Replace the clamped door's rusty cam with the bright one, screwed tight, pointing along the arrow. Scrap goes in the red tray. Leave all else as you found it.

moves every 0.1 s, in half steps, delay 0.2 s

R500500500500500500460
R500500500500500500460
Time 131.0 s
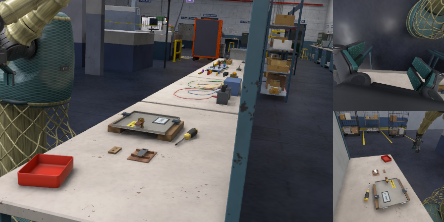C514 R346559555500600500549500587112e411440636

R499500502500500500460
R501498503500500500460
R502498501500500500483
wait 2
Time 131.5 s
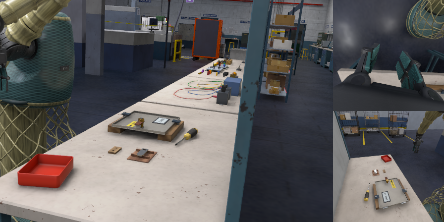C514 R346559555500600500549500587054e411440636

hold
hold
R503500499
R509502495
R519506491499498497500
R531508485498498495500
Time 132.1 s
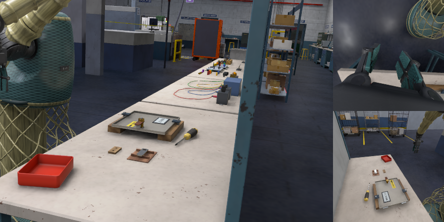C514 R347559555500600500549500587054e411440636

R540510479497496492500
R551512475497496492500e496496494
R563514472498496490500e495496496
R577518471497496488500e498500495
R588520470496494485500e499500493
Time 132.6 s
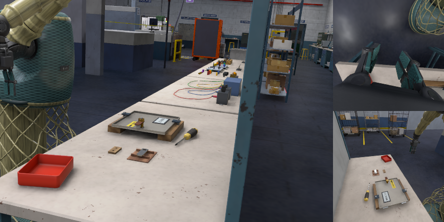C514 R359562549507600498546498589054e411441635

R602520469497494483500e498500490
R615522473497494481500e498500490
R629524477499494478500e498500490
R642522481498494475500e497500488
R656520490500494471500e496500489
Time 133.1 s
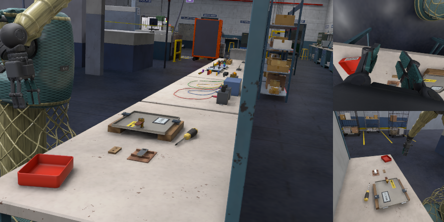C514 R388569541522597497540493591054e412442633

R674516500501494468500e497500488
R685512509504494467500e497500488
R694506522506496463500e498500486
R703498537509496460500e497500488
R710484549512498459500e497500488
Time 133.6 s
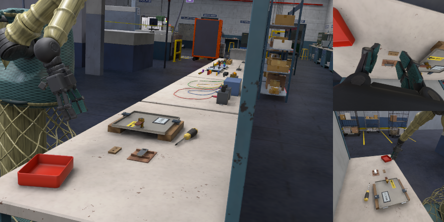C514 R436573541548588501532481593054e412443630

R716472565515498456500e497500488
R710466573517502457500e497502483
R690482566522516466500e497508472
R658508549525530478500e499514458
R639522541530538487500e500518452
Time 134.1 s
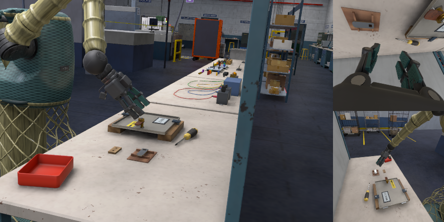C514 R491568557575565510525458587054e412444626

R631520544535544490500e499520449
R625510550541546492500e498520451
R618498555545548494500e497520453
R610490558547548497500e496522454
R595488561548544502500e498522460
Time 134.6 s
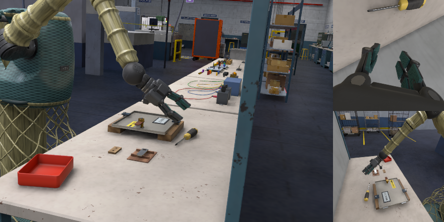C514 R527571569582557499549431553054e412450613

R576492561539538507500e502520470
R555500562529532513500e506518483
R542502563524528520500e508518488
R533502559521524521500e508520488
R527506552517520521500e509524484
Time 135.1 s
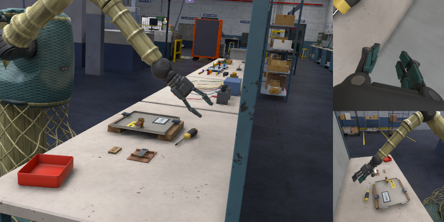C514 R546570585575566492566426508054e413455607

R520510542512516523500e511530481
R517508536509514524500e514534480
R512506532507512523500e512534479
R505502528507514523500e511534481
R502498525507514523500e510532483
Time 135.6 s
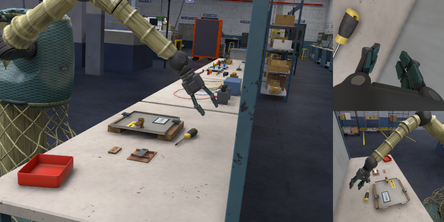C514 R552572597558581490580442489054e416463602

R499496522508512521500e511532485
R496492518508512521500e509530484
R491492516508514521500e509532484
R489486510506512520500e508528486
R487488509506512520500e508528488
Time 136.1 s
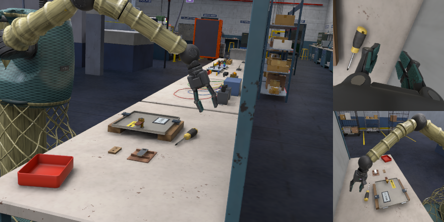C514 R551571602538592490588461474054e418471598

R485484509507512519500e508526488
R483486508509510519500e507526490
R483484503507508519500e507524490
R484486502505508518500e506524492
R482488501506508516500e506522492
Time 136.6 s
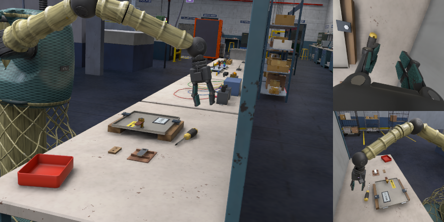C514 R546566604518598494591481462054e420478595

R483486499507508514500e503518493
R483486499505508513500e503516493
R485488500503506512500e504516495
R487490499504504511500e503512497
R489490500503504508500e504512495
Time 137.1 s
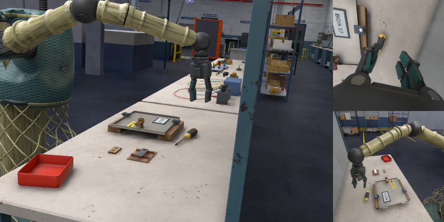C514 R542563604506600498589494456054e421483593

R489492500503504508500
R492494499
R496496498500502504500
hold
R499500502
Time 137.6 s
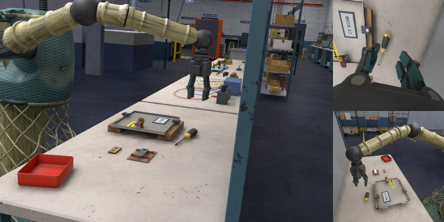C514 R540561603500600500588499453054e421484592

hold
hold
hold
R499522502
R499548502502500501500e504526491
R499570502e508540488
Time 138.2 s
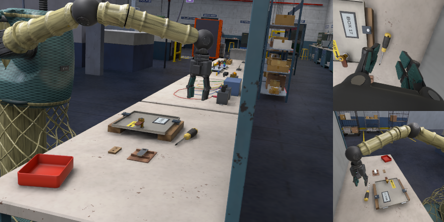C514 R540562603500600500588500453054e422485592

R501576498e507540490
R500566500
R499546502
R499524502
hold
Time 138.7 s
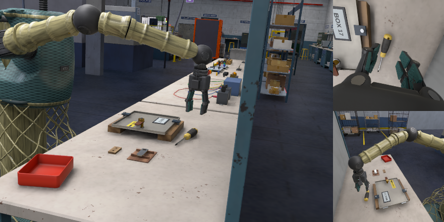C514 R540579603499600500588501453054e424494591

hold
R499498502
hold
hold
R497512501
R493528501
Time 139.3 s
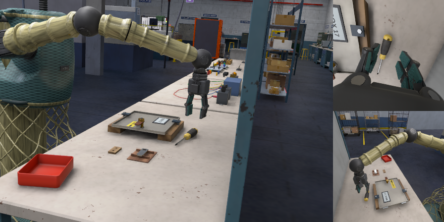C514 R540581604500600500588501453054e424494591

R488544501
R488550503e495518487
R488550501500502500500e499522488
R491544500e501518494
R495538502e502518496
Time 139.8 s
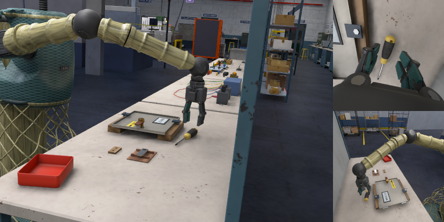C514 R537592604500600500588501453054e424498589

R497532501
R497530501
R500530500
R500528500
R500524500
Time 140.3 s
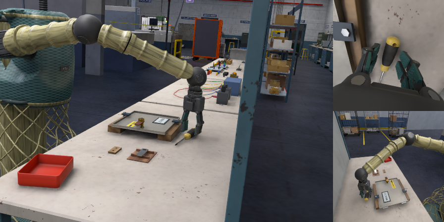C514 R536602604500600500588501452054e425503588

R499514502
hold
hold
R500498500498500499460
R500500500498500499460
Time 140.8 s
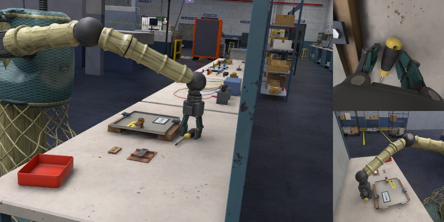C514 R536605604500600500588501452054e425504589

R500500500500500500460
R499500502500500500460
hold
hold
hold
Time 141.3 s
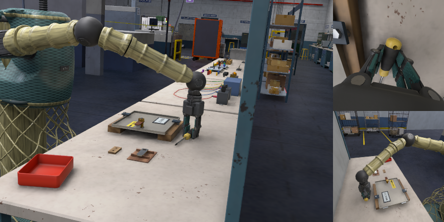C514 R536605604500600500588500452032e425504589

hold
R497478501
R491452500502498501500e488474488
R472428503500494500500e470450473
R451420506500488500500e457434463
R437418509502482501500
R425424510504478502500
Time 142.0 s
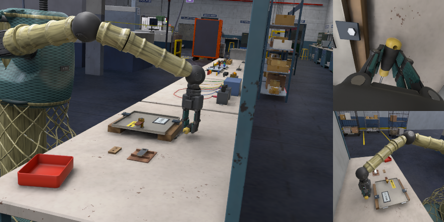C514 R532594605501600500589499455032e419493584

R414442511503472503500e435442451
R405460512503466503500e433456445
R398480513505460504500e433468445
R394492516506458505500e433480445
R393498518506456505500e434488446
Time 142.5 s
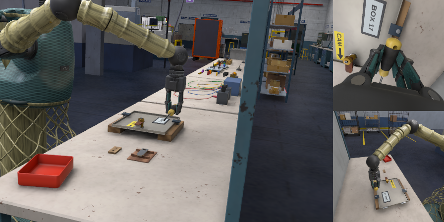C514 R510578608500600501598500480032e401478570

R394498516506456505500e435492449
R392500515506456505500e435494451
R392502515506456505500e435496455
R392500515506456505500e436500458
R392498515506458505500e437502460
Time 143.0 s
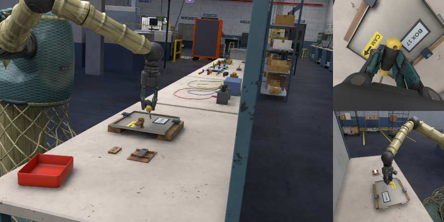C514 R481578612496600505598503521032e382475557

R392498515506456505500e437504460
R394500516505456504500e438506463
R394500516505456504500e439508466
R392500515506456505500e438510467
R390500514506456505500e437510469
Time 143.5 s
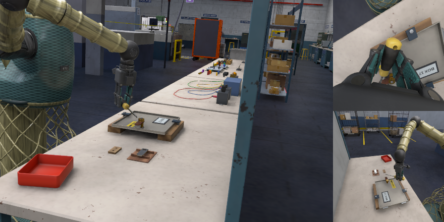C514 R449578617490599507579503561032e365476547

R390500514506456505500e438512472
R392500515505456504500e439512475
R394500516506456507500e443514476
R398502513510456516500e456518480
R414504510514458526500e483522488
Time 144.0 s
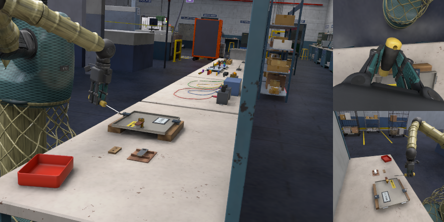C514 R423578620485599507552502585032e347479539

R465508500518470543500e540522503
R512510492519486555500e588528518
R536508492516494551500e594528521
R531508494509498537500e573526518
R514502498504500520500
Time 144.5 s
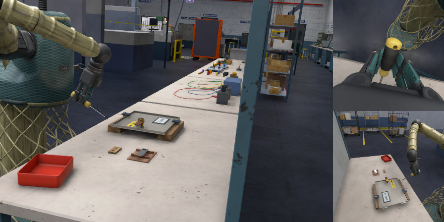C514 R412579621451586515528499596032e358486540

hold
hold
hold
R512500497
R523498493499500497500
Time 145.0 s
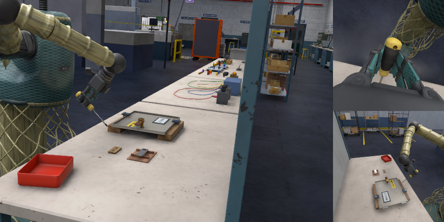C514 R415580620441579517527499596032e363487541

R530488492497500492500
R532476493494500484500
R536468492492500474500e478478499
R544464491492500465500e465472495
R544464489492498464500e464470497
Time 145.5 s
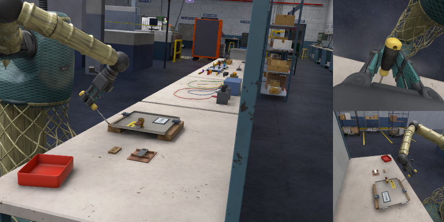C514 R421577618443581516528501596032e363484543

R545468488492498464500
R551468488488500459500
R554470487487502457500
R558474484488502455500
R561478482487500450500e459484493
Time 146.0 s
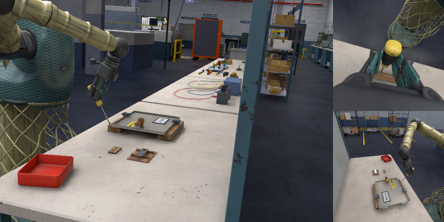C514 R430569616462592510527500596031e359478544

R546486486491500463500
R545490488491500467500
R540494490493500473500
R529492494495502478500
R512476497496506485500e481492498
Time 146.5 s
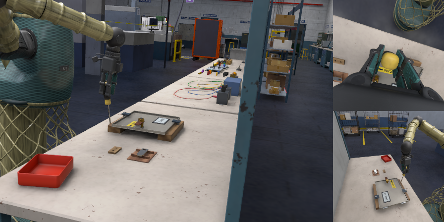C514 R443565612492600502527500596032e353475543

R500454500497514492500e476482500
R502436501498538495500e478466510
R510430498497562497500e484456517
R520438496500578500500e496454524
R530450492499586502500e505454528
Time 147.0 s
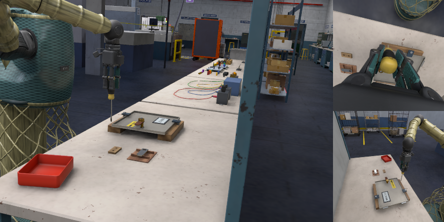C514 R446554611501600500546499589031e349468545

R539458487499588502500e515458531
R544464485500590500500e518458532
R554476483500590500500e527462532
R563486478498588499500e537468534
R571494475498588499500e544472538
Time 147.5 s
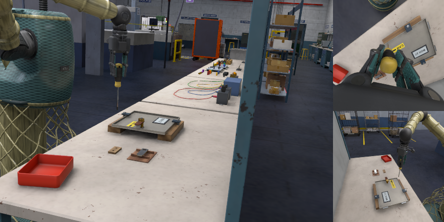C514 R455542608500600500596500526031e353457553

R573498474498588499500e547476541
R571498475498586499500e547478541
R565496477499578497500e544480538
R549496483499560497500e532484530
R534498487499544497500e525490522
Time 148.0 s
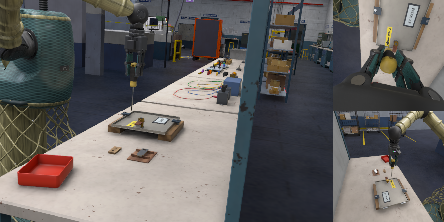C514 R474541601499600500585501448031e366450564

R519500493498524499500
hold
R499500502500500500500
hold
hold
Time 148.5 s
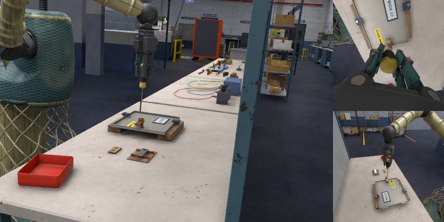C514 R481541598500600500568500426031e369449567

hold
R501508503503504499500
R501516503503510497500
R501522503502512496500
R500522504502512496500
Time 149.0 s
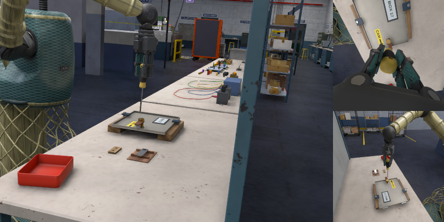C514 R481542598501600501566500425031e369449566

R500520504502510496500
R501518503502508496500e499510493
R502514501
R500512500
R499510502
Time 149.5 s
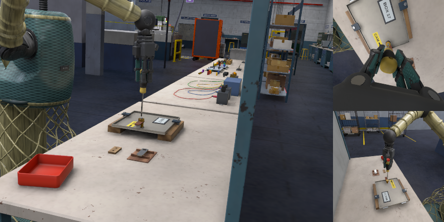C514 R481547599504600502559499419031e369451565

R501510503500492500500
R499510502502454501500e501526478
R500512500502414501500e499548462
R499512497504394500500e500558456
R499512497504390500500e502556461
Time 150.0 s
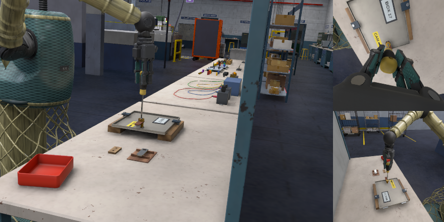C514 R481548599503600502576499435031e370455562

R500510500502390501500e506552468
R501510503502390501500e508548473
R499508502502390501500e509546475
R498508499502392501500e508546477
R498508499504390502500e506542481
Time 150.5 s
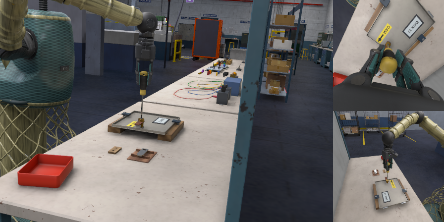C514 R481548599499600503595500530031e371467555

R500508500504390502500e509538484
R500510500502392501500e510534487
R500510500502392501500e508536486
R500510500502390501500e508534488
R500510500502390501500e505530489
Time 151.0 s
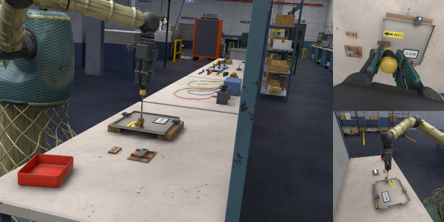C514 R481548599496600500525500597031e373475551

R501510498502390501500e505530489
R501510498501390503500e503530488
R500510500502390501500e501530487
R500510500502390501500e499526488
R500510500502392501500e499528488
